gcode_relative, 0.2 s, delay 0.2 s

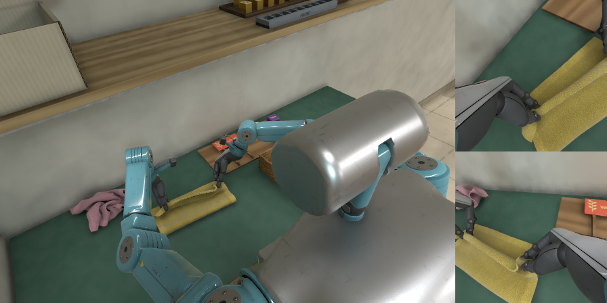R 572 -13 39, -43 61 -66, 84 0 -55, 0, tips 16 39 126, 27 48 125, 3 47 124. L 594 185 39, -55 0 -84, -83 9 55, 0, tips 13 -36 125, 25 -47 125, 4 -50 126. Base. Camera -37 298 794, 64 -38 -66, -55 -83 -6

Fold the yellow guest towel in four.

T1 G91 G1 X0.0 Y0.0 Z0.0 A0.0 B0.0 C0.0 S0.4
T2 G91 G1 X0.2 Y-0.3 Z-0.1
